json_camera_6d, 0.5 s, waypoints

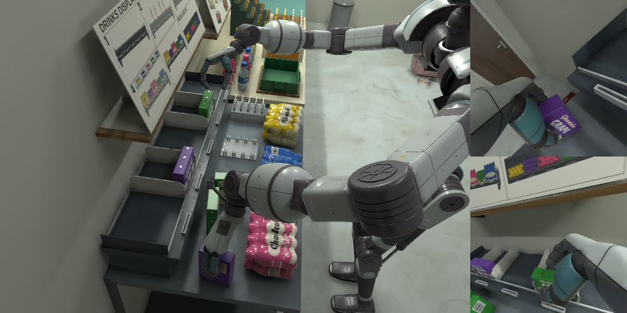R -82 -293 1506, -8 100 -1, -99 -8 6, 50, tips 21 23 153, 30 94 154, 6 93 154. L -56 311 1121, -5 75 66, 37 -60 71, 53, tips 21 -21 153, 30 -94 154, 6 -94 155. Base. Camera 1089, 5 -74 -67
{"right": {"position": [-0.082, -0.293, 1.506], "rotation": [-0.063, -0.018, -0.998, -0.995, -0.082, 0.064], "gripper": 0.050, "thumb": [0.021, 0.023, 0.153], "index": [0.030, 0.094, 0.154], "middle": [0.006, 0.093, 0.154]}, "left": {"position": [-0.056, 0.311, 1.121], "rotation": [-0.926, -0.286, 0.248, 0.375, -0.601, 0.706], "gripper": 0.053, "thumb": [0.021, -0.021, 0.153], "index": [0.030, -0.094, 0.154], "middle": [0.006, -0.094, 0.155]}, "base": [0.000, 0.000, 0.000]}

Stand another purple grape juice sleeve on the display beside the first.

{"right": {"position": [-0.082, -0.293, 1.506], "rotation": [-0.063, -0.018, -0.998, -0.995, -0.082, 0.065], "gripper": 0.050, "thumb": [0.021, 0.022, 0.153], "index": [0.030, 0.094, 0.154], "middle": [0.006, 0.094, 0.155]}, "left": {"position": [-0.056, 0.312, 1.121], "rotation": [-0.926, -0.286, 0.248, 0.375, -0.601, 0.706], "gripper": 0.038, "thumb": [0.021, -0.029, 0.153], "index": [0.030, -0.087, 0.154], "middle": [0.006, -0.085, 0.155]}, "base": [0.000, 0.000, 0.000]}
